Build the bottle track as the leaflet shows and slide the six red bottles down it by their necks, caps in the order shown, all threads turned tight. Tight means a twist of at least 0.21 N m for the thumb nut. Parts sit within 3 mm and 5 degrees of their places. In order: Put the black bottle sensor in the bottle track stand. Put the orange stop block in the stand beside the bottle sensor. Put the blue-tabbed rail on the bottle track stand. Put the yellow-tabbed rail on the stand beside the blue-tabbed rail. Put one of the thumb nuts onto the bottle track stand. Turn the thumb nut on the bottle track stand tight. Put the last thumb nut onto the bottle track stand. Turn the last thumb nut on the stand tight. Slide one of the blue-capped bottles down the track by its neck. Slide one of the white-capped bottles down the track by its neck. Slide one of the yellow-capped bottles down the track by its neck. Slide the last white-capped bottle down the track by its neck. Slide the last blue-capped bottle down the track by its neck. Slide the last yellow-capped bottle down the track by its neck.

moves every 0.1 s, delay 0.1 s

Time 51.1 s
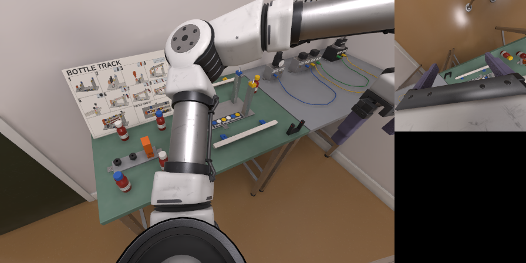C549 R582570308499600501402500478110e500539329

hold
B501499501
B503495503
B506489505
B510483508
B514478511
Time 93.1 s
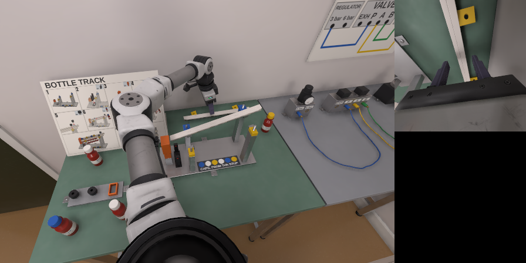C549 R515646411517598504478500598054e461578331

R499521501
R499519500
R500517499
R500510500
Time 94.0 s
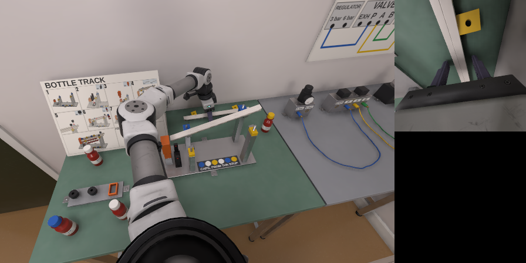C549 R514656411517598504479500598054e462583331

R500500500500500500460
R499500500500500500467
hold
R500500500
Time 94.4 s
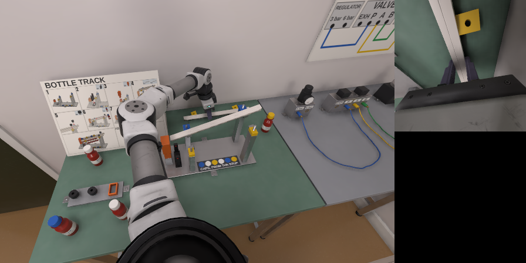C549 R514656411517598504479500598024e462583331

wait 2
R500487500
R500471500
R501452499
R503441497
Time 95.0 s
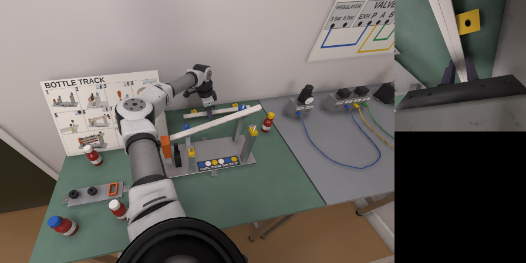C549 R514651411517598504479500598024e461580331

R504434496
R507434494499501500500
R508437491499506500500
R510441489500513501500
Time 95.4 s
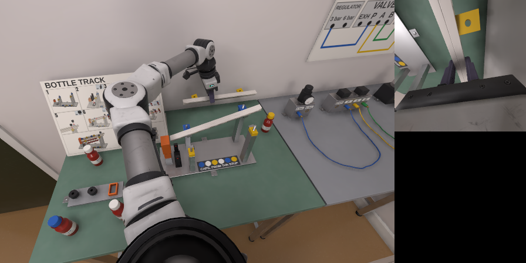C549 R516626410517598504479500598024e461566330

R510449487500524502500
R511456486500534503500
R510464486501539504500
R510468486501540504500
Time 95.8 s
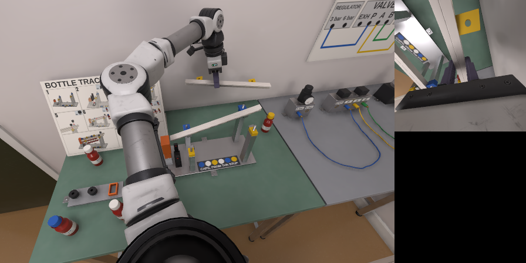C549 R520604405514599498511500599024e465556329

R509472485502540503500
R510475484502540503500
R509479482503540503500
R509483479503540502500
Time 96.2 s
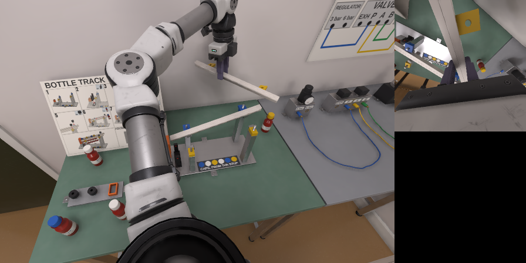C549 R524591398506600494569500572024e470550329

R506490476503540501500
R504496474503540501500
R502503473504540501500e480505494
R501507473504540500500
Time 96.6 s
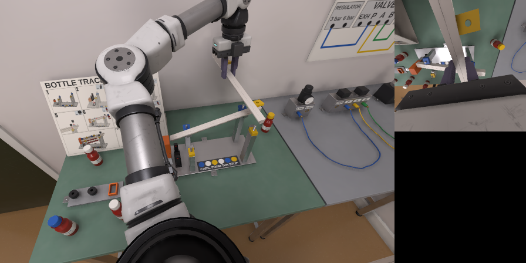C549 R527588389501600497595500530024e466548327

R501510474503540500500
R502511474503540499500
R503512474503540499500
R504512473503540498500
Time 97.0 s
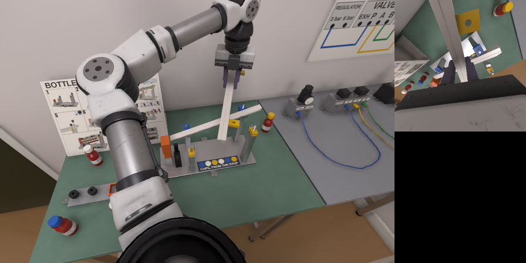C549 R528591378500600502596500472024e457552324

R505513471502540498500
R507513470502540498500
R509514468502540497500
R510515466502539497500
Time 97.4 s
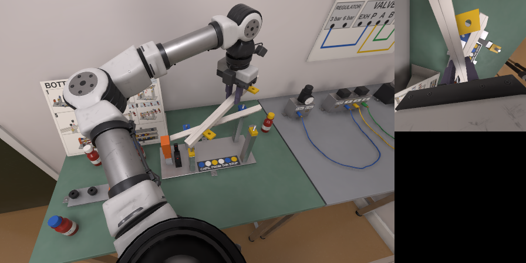C549 R530597366505600505565500424024e450558322

R509514468501532497500
R508511474500524498500e495518500
R504506486499514499500
R501502495
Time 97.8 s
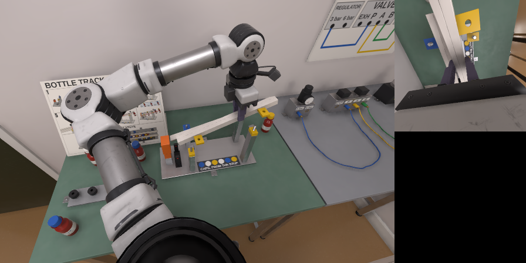C549 R534602354511599503524501403024e445565321

hold
hold
R494504499
R488508498500500501500
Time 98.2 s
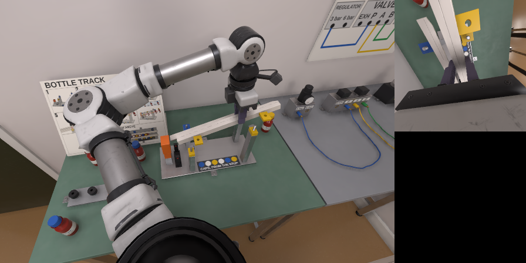C549 R534603352511599502519500402024e445567321

R486511498
R488511498500500501500
R493511499
R497510499
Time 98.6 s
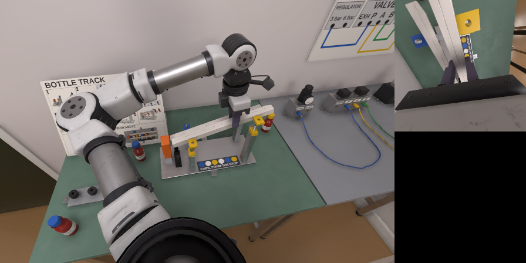C549 R529607352511599502519500402024e441569318

R499508500
R500507500
R500506500
R500506500
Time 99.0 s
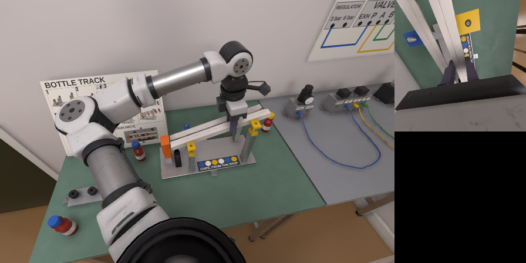C549 R528611351510599502519500402024e441571318

R500504500
hold
hold
hold
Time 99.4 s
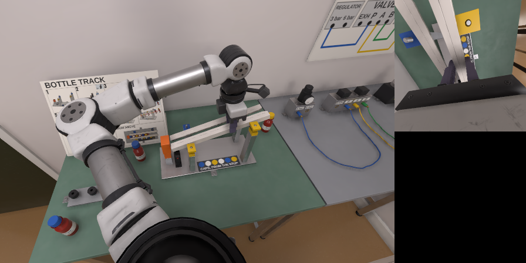C549 R528612351510599502519500402024e440572318

R500503500
R500506500
R500508500
R500507500
R500505500
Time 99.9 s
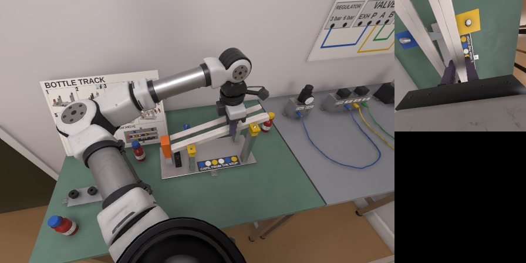C549 R528615351510599502519500402024e440573318

hold
R500500500
hold
R500500500500500500512
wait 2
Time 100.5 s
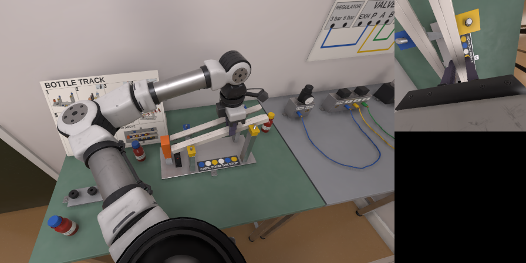C549 R528616351510599502519500402024e440573318

hold
hold
hold
R500499500
R499490500
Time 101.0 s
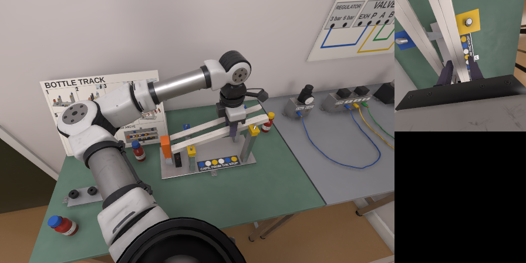C549 R528616351510599502519500402036e440573318

R496481499
R486482495
R475491490500498500500
R460498485500497501500
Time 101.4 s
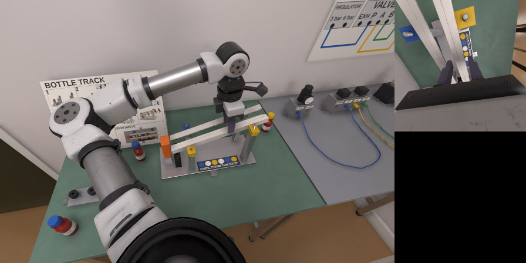C549 R525610350510599502519500402036e439571316

R449501481500496501503
R442503478500495501500e461511453
R440505477499495501505e461505445
R440508478499494502500
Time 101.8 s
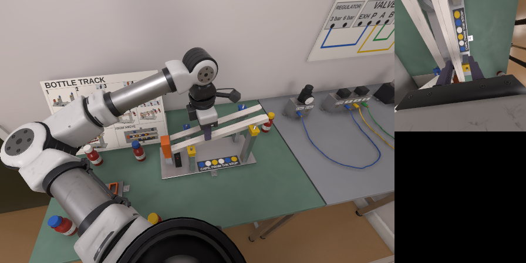C549 R504610342509600503525501403041e424573301

R439510479499494502500
R440512479499494502500e475498436
R440513480499494502503e480492434
R440515480499493502500
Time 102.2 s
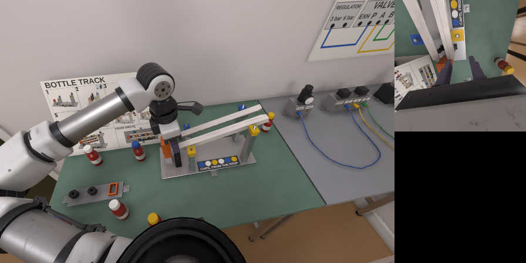C549 R479615333506600502533500406044e411574275

R441518481499493502500
R441521482499493502500
R442523483499493502503
R443526484499494502500
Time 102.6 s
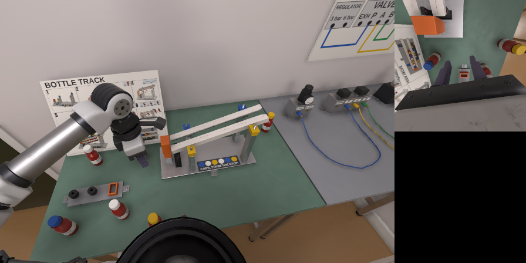C549 R452624324504600502544500410047e407579245

R443528485499494502500
R443528486499494502500
R443527485499494502503
R445525484500495502500
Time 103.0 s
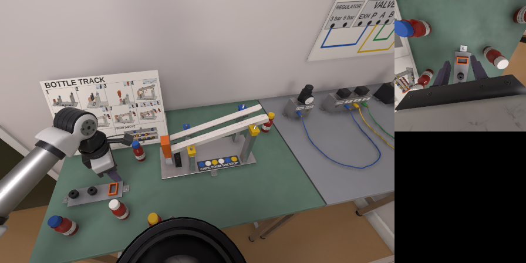C549 R431634318502600501550499413050e408583233

R448522485500496502500
R458516488500497502500e505507484
R470510491500498501500e504506491
R484504495500499501500
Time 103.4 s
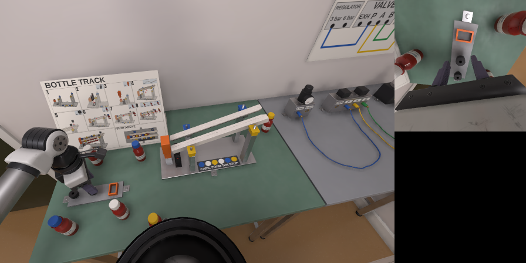C549 R412642312500600500555500416050e411587223

hold
R500500500
hold
R500502500
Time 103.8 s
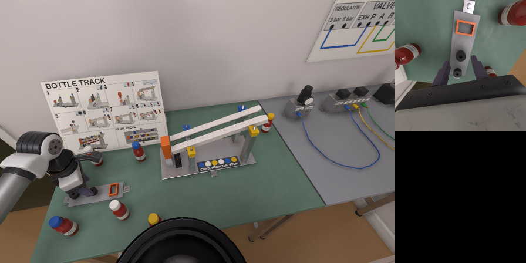C549 R410644312500600500555500417050e411588222

R501510500
R501518500
R501522500
R501520500
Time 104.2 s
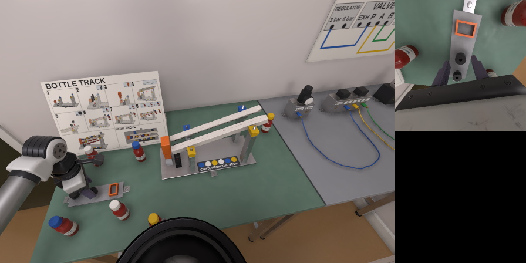C549 R410649312500600500555500417050e411590221

R501512500
hold
hold
R500500500500499500465
hold
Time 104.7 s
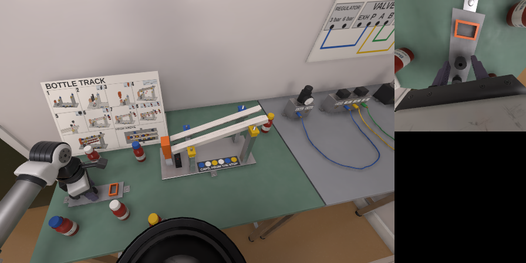C549 R410653312500600500555500417050e412592222

hold
hold
hold
hold
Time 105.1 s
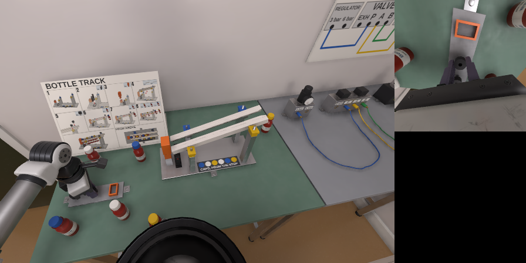C549 R410653312500600500556500417025e412592222

hold
hold
R504490500500499500500
R510480502500497500500
R524475506500491500500
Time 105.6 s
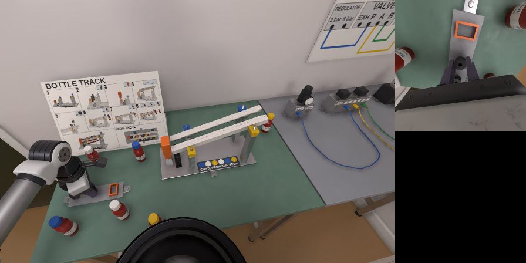C549 R411650311499600500557500418025e412592221

R538476511500485499500
R550475514499478499500e493495522
R556474516499474499500e492494530
R559473517500471500500e493492539
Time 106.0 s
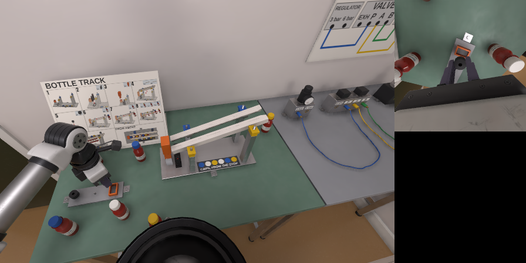C549 R427639316500600500575500434025e410587227

R559473519500468500500
R559474520500466499500
R558474520500465499500
R558474521500463499500
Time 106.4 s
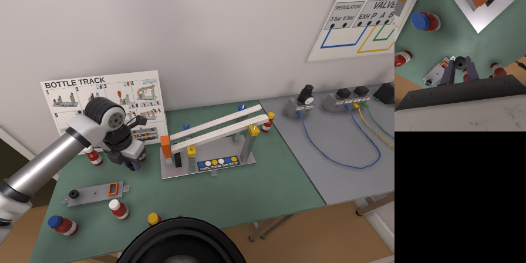C549 R451628324500600500596500474025e407583244

R558474522500462499500
R558475524500461499500e513476563
R557475525500461500500e519474564
R556476527500461500500
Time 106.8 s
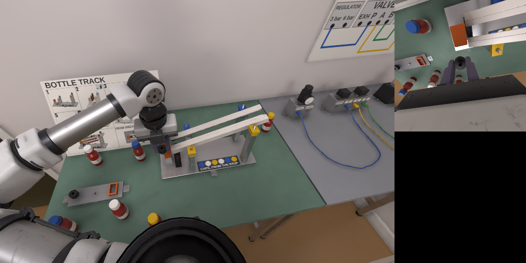C549 R475617334500600500596500527025e410573269

R556476528500461499500
R555477530500462499500
R555477531500463499500
R554479533500464500500
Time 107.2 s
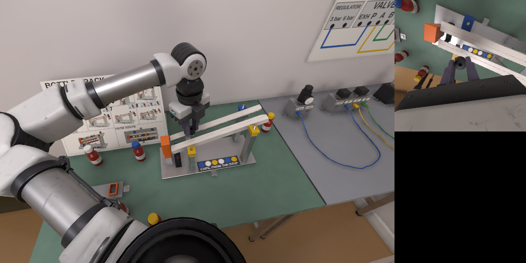C549 R498608346500600500569501573025e421560294

R554481534500465500500
R554483535500467500500e549481540
R554484536501469499500e551486537
R554487535501472499500
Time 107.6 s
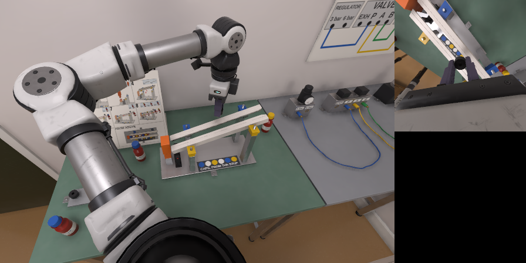C549 R520600360500600499526501596025e441549312

R551489532500476500500
R541493525500482500500
R529496518501488500500
R514498509
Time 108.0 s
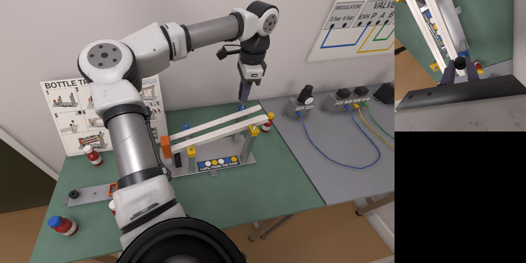C549 R540596373500600500494500600025e464545325

R504499503
R499500501500500500500
hold
R499501500
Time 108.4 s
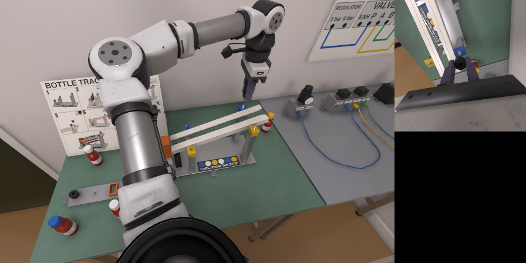C549 R542595374500600500493500600025e466544326

R499502500
R499508499
R499514499
R499515499
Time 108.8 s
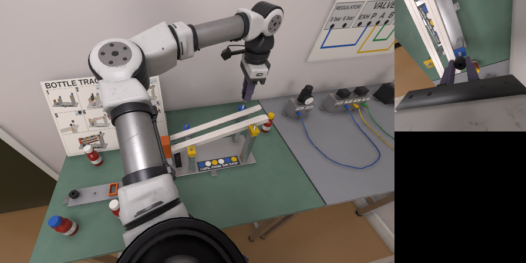C549 R541598374500600500493500600025e466545326

R499512499
R500509500
R500508500
R500507500
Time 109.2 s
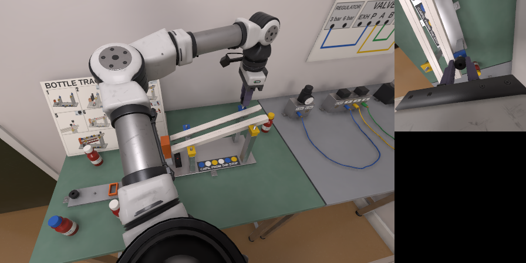C549 R541602373500600500493500600025e465547326

R500507500
R500505500
hold
hold
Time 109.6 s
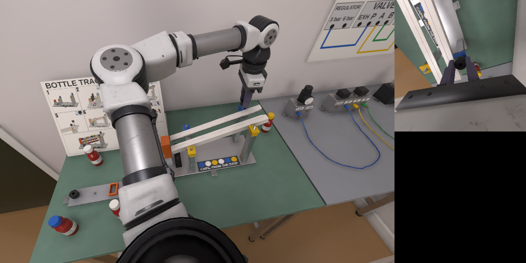C549 R541604374500600500493500600025e465548327

R500504500500524500500
R500504500500548500500
R500504500500560499500e497518505
R500504500500561499500e498518505
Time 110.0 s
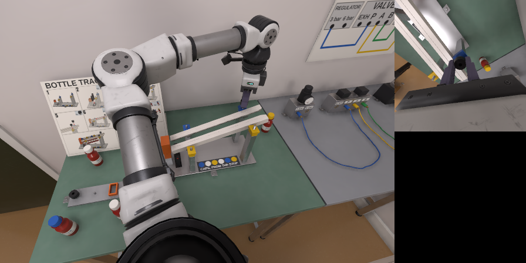C549 R541604374500600500534500594025e464550327

R500504500501561499500e498516504
R500504500501561499500
R500504500501561499500
R499504500501562500500
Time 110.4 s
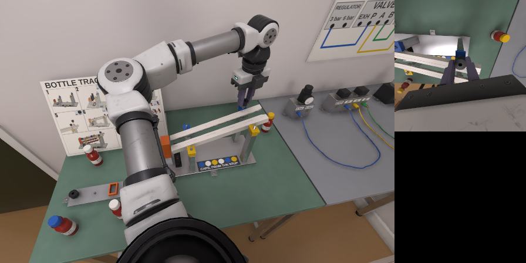C549 R541604374500600500594500535025e464555329

R499504500501562500500
R499504500500561500500
R499504500500561500500
R499504500500562500500
